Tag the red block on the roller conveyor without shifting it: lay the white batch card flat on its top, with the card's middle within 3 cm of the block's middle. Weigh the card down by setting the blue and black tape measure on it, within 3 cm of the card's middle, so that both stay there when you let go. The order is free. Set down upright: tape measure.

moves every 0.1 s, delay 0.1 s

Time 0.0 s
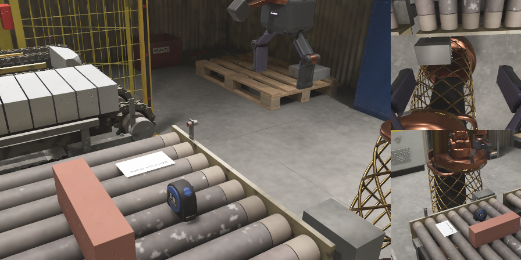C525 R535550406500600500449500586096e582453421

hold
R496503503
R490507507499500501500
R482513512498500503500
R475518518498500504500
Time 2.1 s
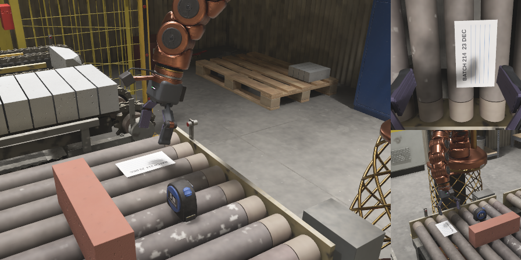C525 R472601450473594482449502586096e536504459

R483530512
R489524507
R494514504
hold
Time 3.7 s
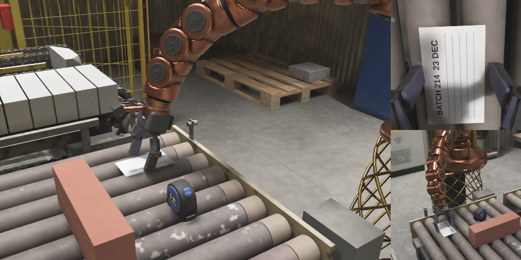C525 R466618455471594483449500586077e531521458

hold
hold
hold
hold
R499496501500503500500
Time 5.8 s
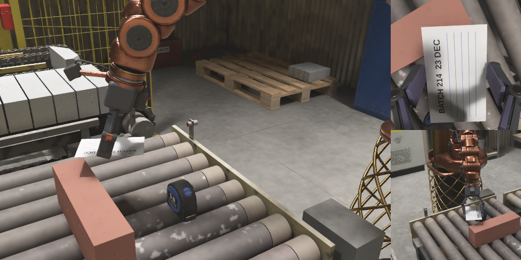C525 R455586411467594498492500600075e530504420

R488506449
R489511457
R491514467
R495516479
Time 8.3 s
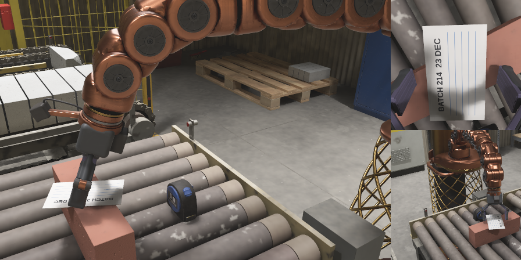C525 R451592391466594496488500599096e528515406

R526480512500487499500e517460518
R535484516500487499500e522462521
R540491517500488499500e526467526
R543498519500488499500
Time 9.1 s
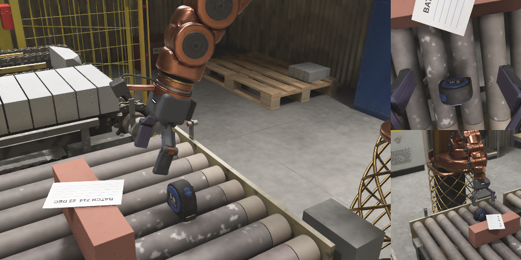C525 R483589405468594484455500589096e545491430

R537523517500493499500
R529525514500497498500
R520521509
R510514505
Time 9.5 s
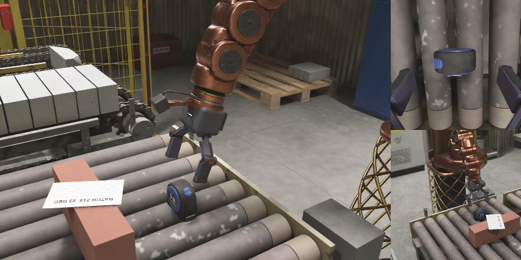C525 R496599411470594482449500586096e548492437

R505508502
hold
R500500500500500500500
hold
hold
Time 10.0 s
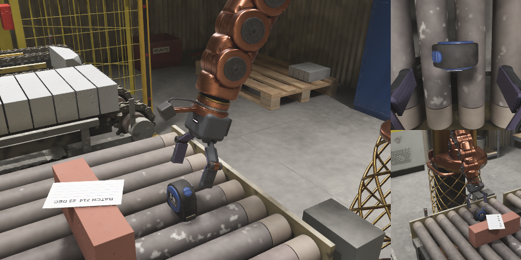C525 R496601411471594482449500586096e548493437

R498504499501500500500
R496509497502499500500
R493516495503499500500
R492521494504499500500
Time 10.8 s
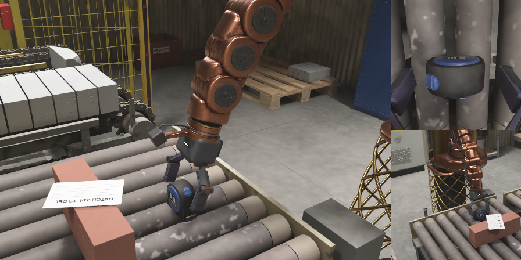C525 R492613408471595486448496585096e542503430

R498506500
hold
R500500500
R499500500500500500462
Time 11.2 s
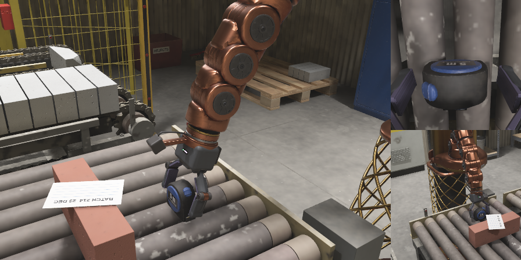C525 R491614408471595486448496585096e541505429

hold
hold
hold
hold
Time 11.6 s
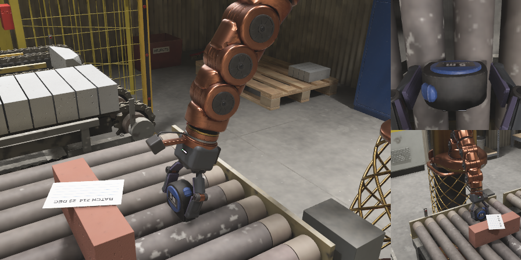C525 R491614408471595486448496585072e541505429

hold
hold
hold
R500491499
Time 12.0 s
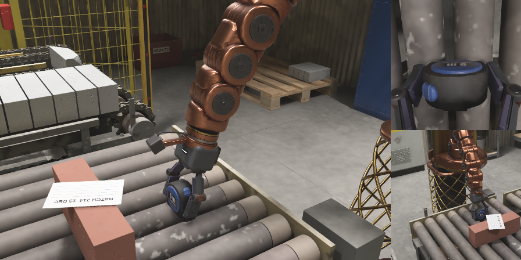C525 R491614408471595487448496585071e541505429

R499480499
R496467499
R494459498499500499500
R490453495
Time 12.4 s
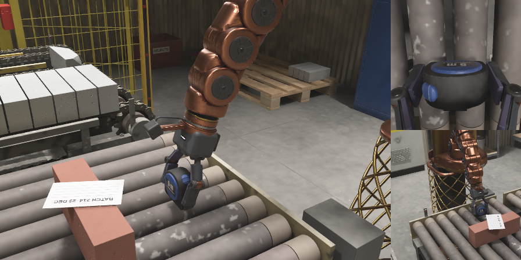C525 R490603408471595486448496585071e544496431

R484450492
R475454488499500499500
R467461485
R459476482499501500500
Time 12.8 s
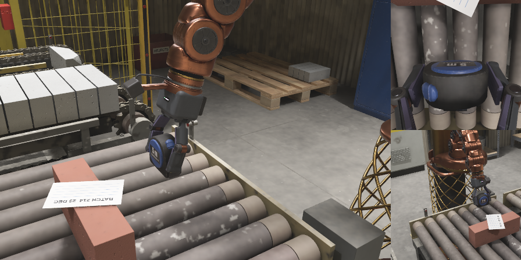C525 R480584403473595484448499585071e544489428

R453488479499501500500e475518470
R454499479e469524472
R458506479499500501500e471530480
R464511481e475536486
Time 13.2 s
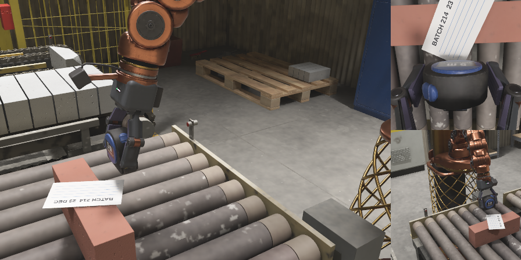C525 R462582395474595484448500586071e533499417

R467515484e478539492
R475517488498500501500
R484517492
R491513495
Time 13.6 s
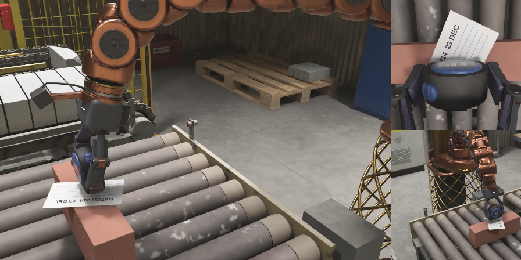C525 R451588390473595483448501586071e525515414

R496507497
hold
R501499500
hold
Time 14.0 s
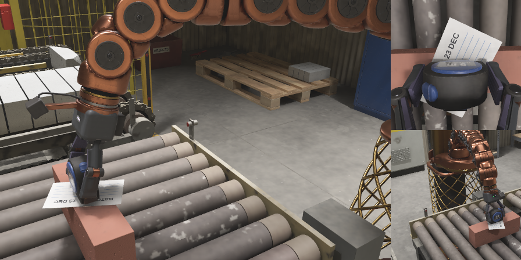C525 R450590390473595482448501586071e524517414

hold
R499501500
R500503500
R500505500
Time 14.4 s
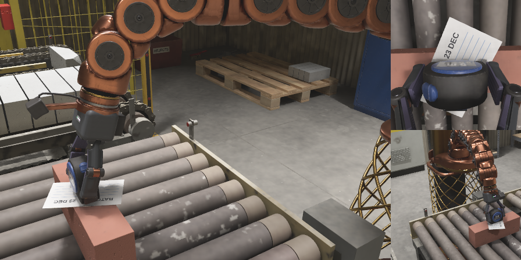C525 R450591390473595482448501586071e524518414

R500499500
R500499500
hold
hold
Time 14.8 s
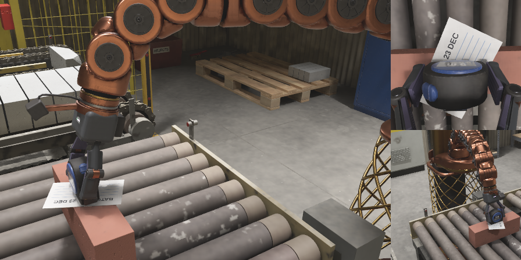C525 R450591390473595482448501586071e524518414

hold
hold
R500500500500500500524
hold
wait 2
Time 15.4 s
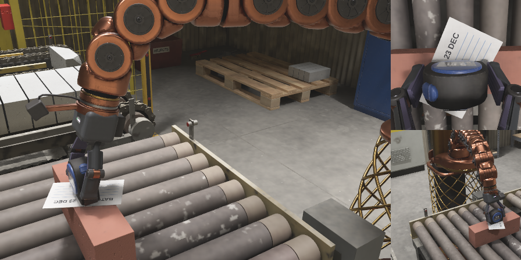C525 R450591390473595482448501586083e524518414

hold
hold
R500499500
R502493501
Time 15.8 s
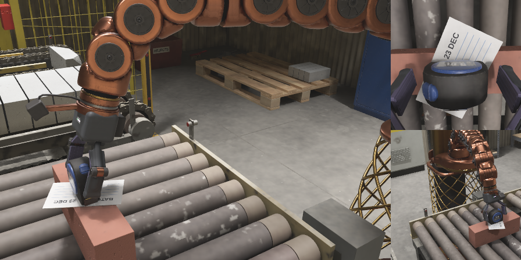C525 R450591390473595482448501586096e524518414

R505485503
R509473506
R512465508
R515458510
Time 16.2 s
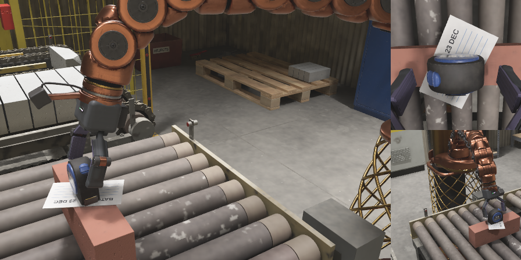C525 R453581392472594482448501586096e527507416

R517458511
R516465510
R513474508
R508485505
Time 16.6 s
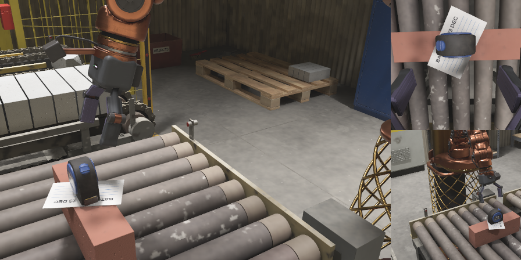C525 R459567395471594482448501586096e534492419

R504495502
hold
R500500500
hold
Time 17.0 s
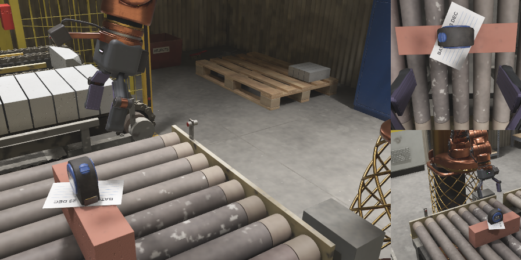C525 R460565396473595482448501586096e534491420

hold
hold
hold
hold
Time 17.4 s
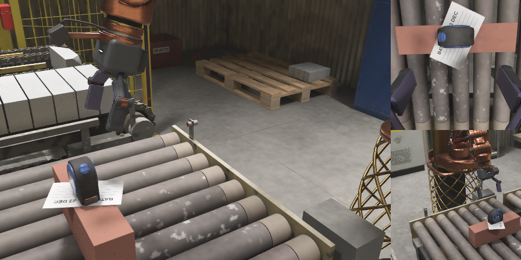C525 R460565396473595482448501586096e534491420

hold
hold
hold
hold
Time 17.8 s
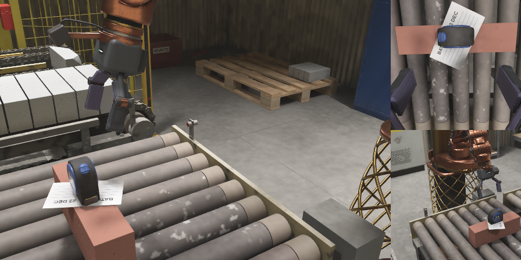C525 R460565396473595482448501586096e534491420

done
